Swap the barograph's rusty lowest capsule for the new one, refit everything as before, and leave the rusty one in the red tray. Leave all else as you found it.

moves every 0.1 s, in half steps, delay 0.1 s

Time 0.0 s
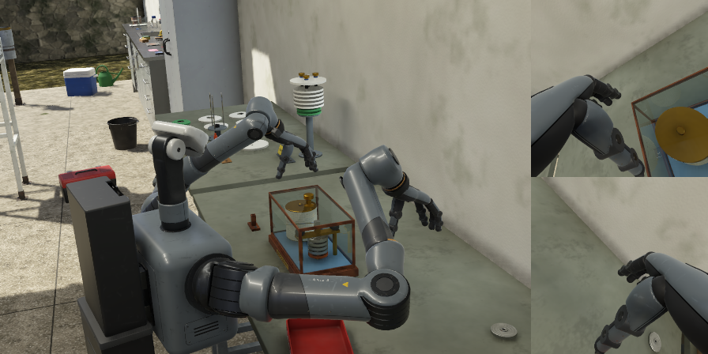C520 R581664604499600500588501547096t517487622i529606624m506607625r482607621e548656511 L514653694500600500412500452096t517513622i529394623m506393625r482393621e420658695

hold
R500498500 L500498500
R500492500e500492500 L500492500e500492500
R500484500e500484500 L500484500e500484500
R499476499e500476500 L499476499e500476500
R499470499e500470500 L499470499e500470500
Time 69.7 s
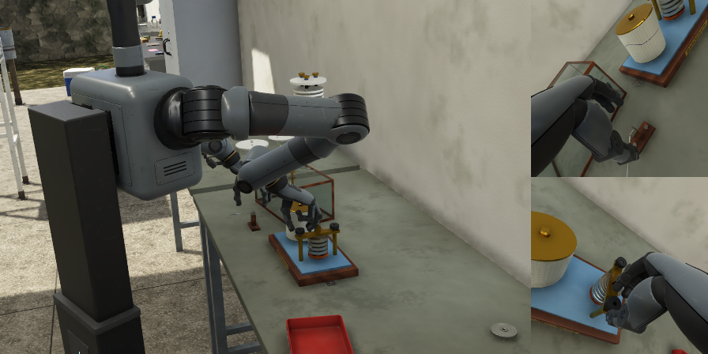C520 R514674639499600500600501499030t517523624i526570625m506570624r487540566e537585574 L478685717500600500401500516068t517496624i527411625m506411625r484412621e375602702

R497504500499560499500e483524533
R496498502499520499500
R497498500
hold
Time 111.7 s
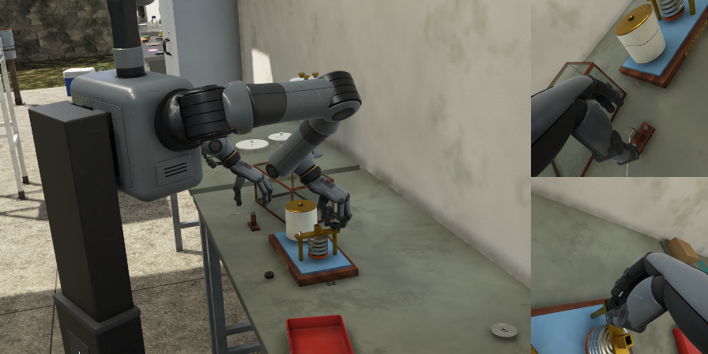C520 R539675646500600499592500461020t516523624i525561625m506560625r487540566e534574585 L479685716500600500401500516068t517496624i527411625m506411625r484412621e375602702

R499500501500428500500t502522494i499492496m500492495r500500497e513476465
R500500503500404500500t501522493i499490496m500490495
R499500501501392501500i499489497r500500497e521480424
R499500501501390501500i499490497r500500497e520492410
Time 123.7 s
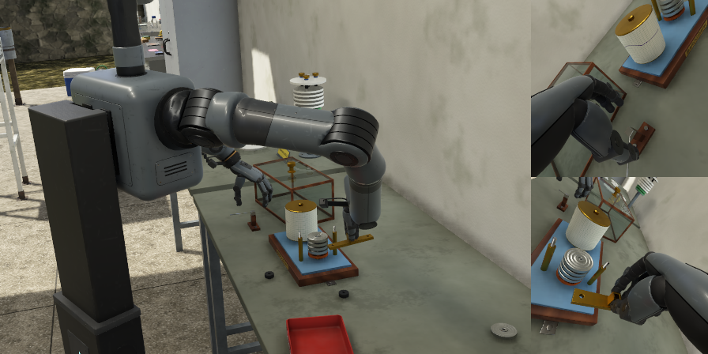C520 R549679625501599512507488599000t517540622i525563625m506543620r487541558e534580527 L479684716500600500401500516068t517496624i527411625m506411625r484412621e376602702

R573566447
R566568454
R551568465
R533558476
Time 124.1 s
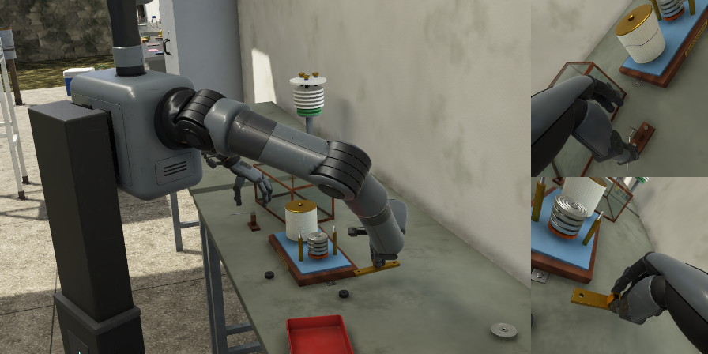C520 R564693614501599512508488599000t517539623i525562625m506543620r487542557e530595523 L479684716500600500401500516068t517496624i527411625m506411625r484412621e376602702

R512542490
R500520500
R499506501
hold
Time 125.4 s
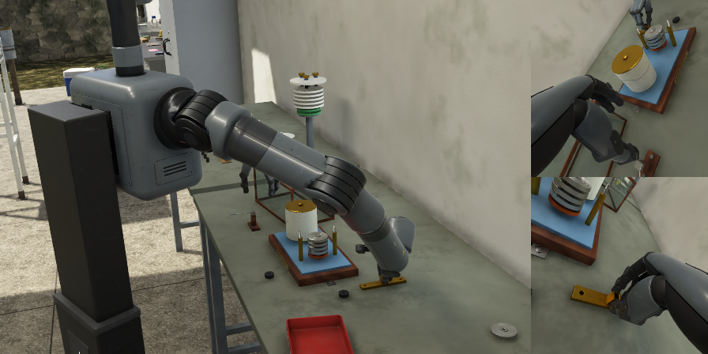C520 R567701612501599512508487599000t517538623i525566626m506543620r487542557e528603525 L487669703501600500407501536068t517496624i527411625m506411625r484412621e380598704

R496458499500498500500t499485501i501511500m500523504r500499505 L557478408499544499500e575510504
R488436489500490500500t500482501i501515500m500526504r500498506 L559486405499544499500e582516496
R479422475501482501500t500481501i501516500m500525502r500499506 L559490405499542499500
R469416463504476501500t500481500i502516500m500522501 L561496404499542499500
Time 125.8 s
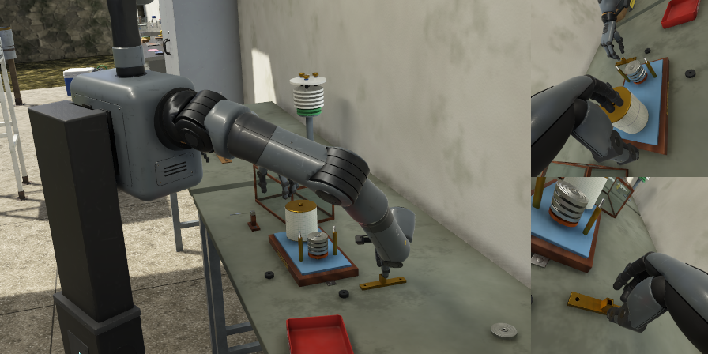C520 R566693611501599512505487599030t517524623i526576625m506565624r487540562e529596522 L500664683501600500423501564068t517496624i527411625m506411625r484412621e395601705

R464422459504472501500m500515500 L561500404499542499500
R469446466504474501500i500504500m500508500 L559508402500544500500
R476472476503480503500i500499500r500500501 L558514407500544500500
R488490486i500497500 L558526410499542499500
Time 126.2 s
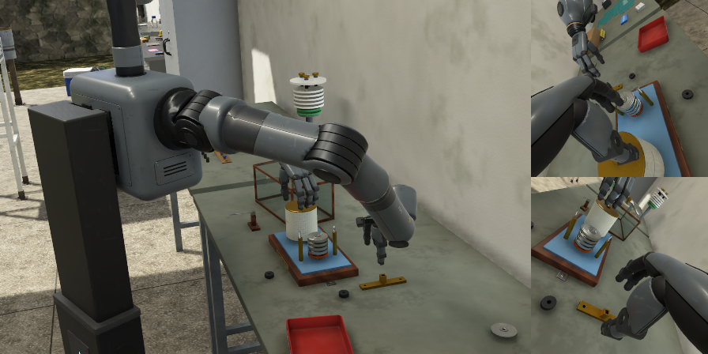C520 R559677604499599515486485598067t516506624i528592625m506587625r487540566e527583514 L513665662501600498448502585068t517496624i527411625m506411625r484412621e417605699

Rm500501500 L554536417499538499500
L538540440500526500500
L520538467500514500500e539506463
L506524487500506497500
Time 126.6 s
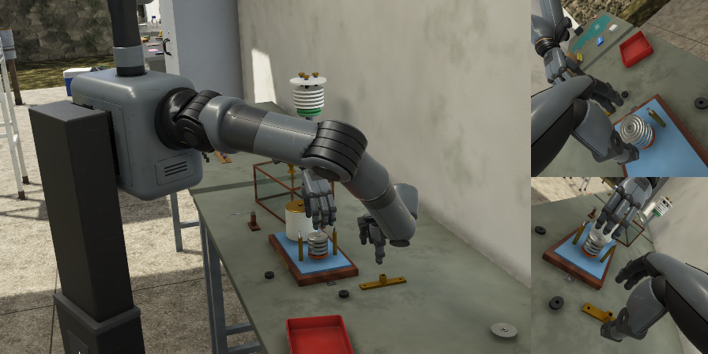C520 R558676602497599516483484597067t516505623i527589625m506589625r487540567e526582513 L524672644500600497473502596068t517496624i527411625m506411625r484411621e436608686

hold
hold
hold
L501520501
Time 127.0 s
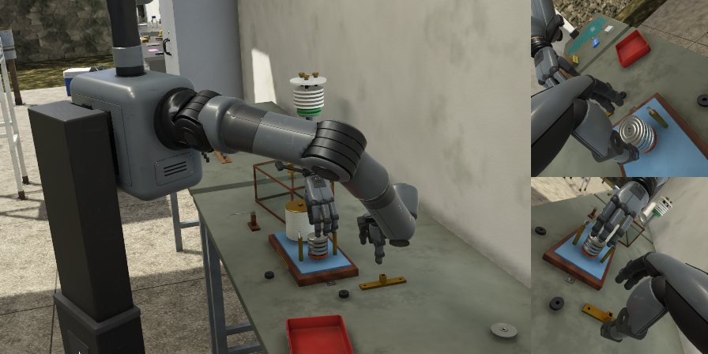C520 R558676602497599516482484597067t516505623i527589625m506589625r487540567e526582513 L525675643501600497476503597068t517496624i527411625m506411625r484411621e438609684

L501540501
L499550501
L499552501
L500548500
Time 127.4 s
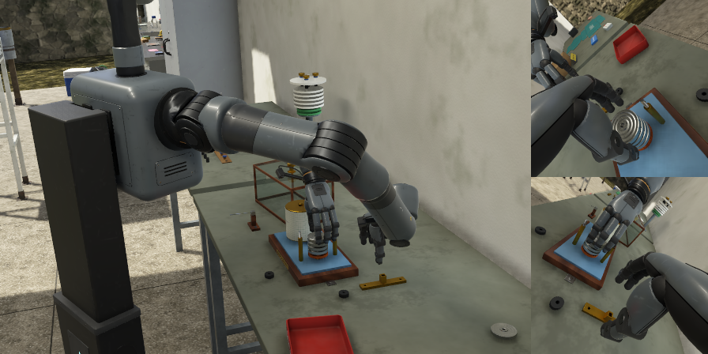C520 R558676602497599516483484597067t516505623i527589625m506589625r487540567e526582513 L525682643501600497476503597068t517496624i527411625m506411625r484411621e439611681

L500538500
R500500500 L500522500
hold
hold
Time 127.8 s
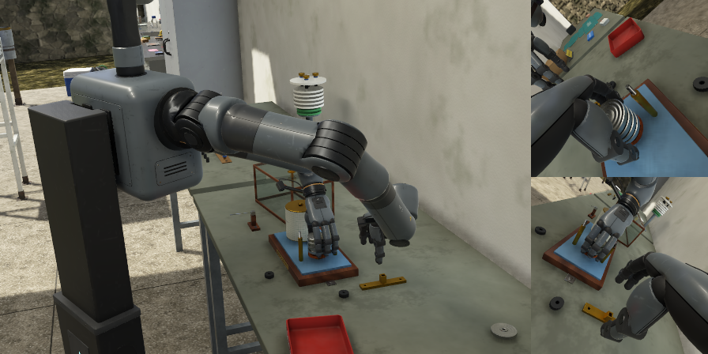C520 R558676602497599516483484597067t516505623i527589625m506589625r487540567e526582513 L525691643501600497476503597068t517496624i527411625m506411625r484411621e440614677

hold
L499500501
Lt500497500i500503500m500503500r500503500
Lt500495500i499505500m500505500r500505500
Li499505500m500505500
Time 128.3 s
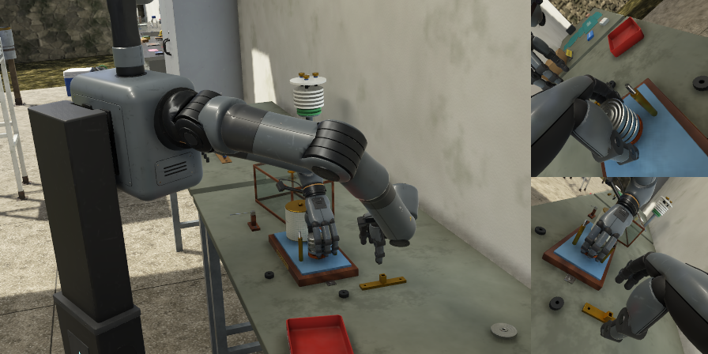C520 R558676602497599516483484597067t516505623i527589625m506589625r487540567e526582513 L525691643501600497476503597065t517494624i527413625m506412625r484413621e440614677

Lt500496500i499505500m500505500r500505500
Lt500496500i500505500m500505500r500505500
Lt500496500i500505500m500505500r500505500
Lt500496500i500505500m500505500r500505500
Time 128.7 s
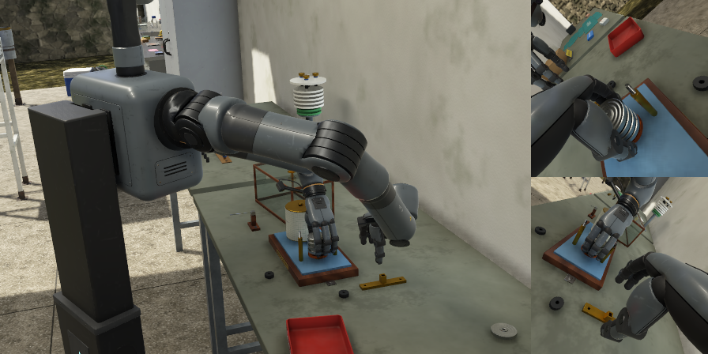C520 R558676602497599516483484597067t516505623i527589625m506589625r487540567e526582513 L525691643501600497476503597054t517489624i527419625m506419625r484419621e440614677

Lt500496500i500505500m500505500r500505500
Lt500498500i500501500m500501500r500505500
Lt500492499i500503499m500501499
Lt501487499i500506499m500502499
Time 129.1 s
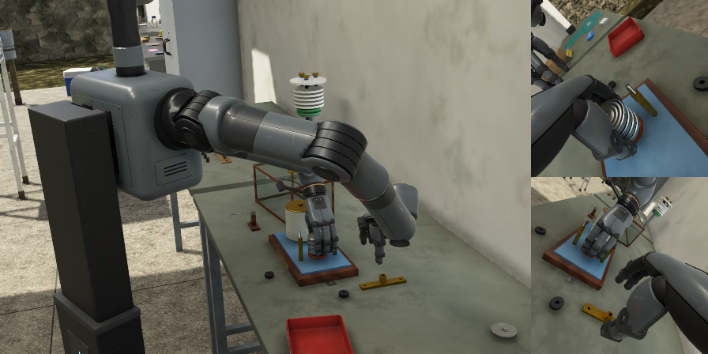C520 R558676602497599516483484597067t516505623i527589625m506589625r487540567e526582513 L525691643501600497476503597051t517488624i526421625m506421625r485425621e440614677

Lt501487499m500503499
L500496500t501487498i499509499m500506499r500502500
L499480499
L500462500
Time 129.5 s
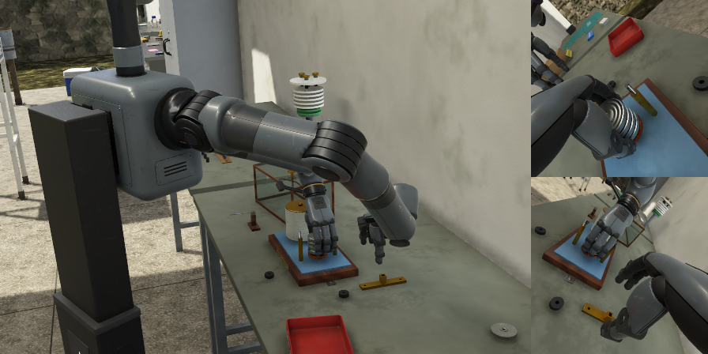C520 R558676602497599516483484597067t516505623i527589625m506589625r487540567e526582513 L525690643501600497476503597049t517486623i526421624m506421625r485427621e440614677

L500452500t501487499e497478524
L500450500
L500458500
L499466501
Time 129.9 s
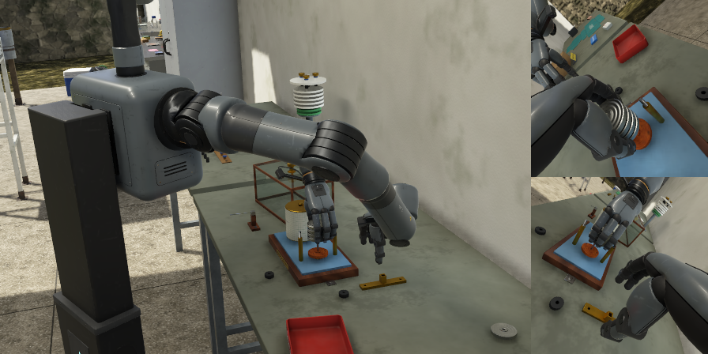C520 R558676602497599516483484597067t516505623i527589625m506589625r487540567e526582513 L525680643501600497476503597049t517487624i526422624m506421625r485428621e439610682

L493456505499498501500
L483446509
L462452524500494500500
L440466540500490500500
